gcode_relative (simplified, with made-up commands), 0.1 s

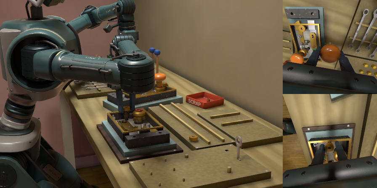R 299 -107 54, 0 -1 -100, 94 33 -1, 31. L 340 232 148, 0 0 -100, -20 98 0, 51. Base. Camera 201 -1373 460, 11 96 -27, 99 -13 -3

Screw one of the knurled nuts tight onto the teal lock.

T1 G91 G1 X0.2 Y0.3 Z0.4 A0.1 B0.2 C12.0 S31.0
T2 G91 G1 X0.0 Y0.0 Z0.0 A0.0 B0.0 C0.0 S40.9
